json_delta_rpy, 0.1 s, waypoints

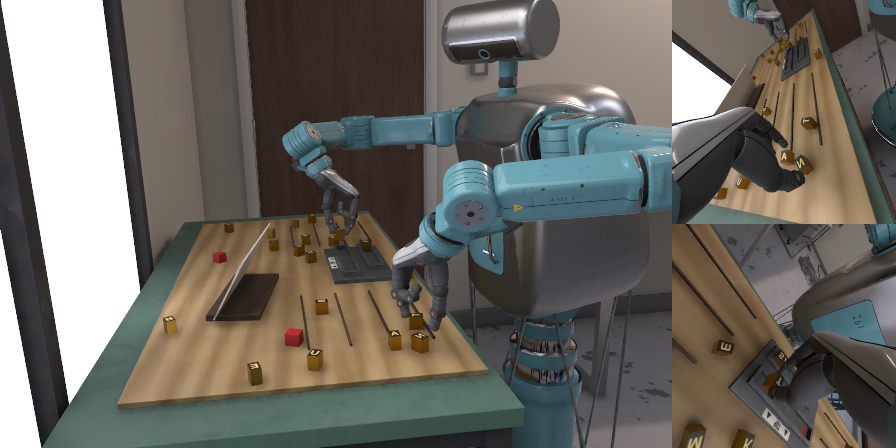R 440 -134 74, 14 26 -96, -99 1 -14, 8, tips 15 31 124, 16 63 125, 6 45 63. L 387 375 66, 0 0 -100, -50 87 -1, 27, tips 15 -17 125, 15 -76 126, 6 -44 74. Base. Camera 587 1141 401, -10 -97 -24, -99 12 -4

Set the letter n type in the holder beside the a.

{"right": {"position": {"x": 0.2, "y": 0.0, "z": 0.1}, "rotation": {"roll": 0.1, "pitch": 0.1, "yaw": -1.0}, "grip": 0.00, "thumb": {"thumb_x": 1.1, "thumb_y": 11.4, "thumb_z": -3.1}, "index": {"index_x": 0.8, "index_y": -10.5, "index_z": -3.1}, "middle": {"middle_x": 0.0, "middle_y": 0.1, "middle_z": 0.0}}, "left": {"position": {"x": -0.3, "y": 0.2, "z": -0.1}, "rotation": {"roll": 0.2, "pitch": 0.0, "yaw": 0.1}, "grip": 0.29, "thumb": {"thumb_x": 0.1, "thumb_y": -0.5, "thumb_z": 0.0}, "middle": {"middle_x": 0.0, "middle_y": -0.3, "middle_z": -1.2}}, "base": {"forward": -0.1, "left": -0.5, "turn_left": 0.0}}
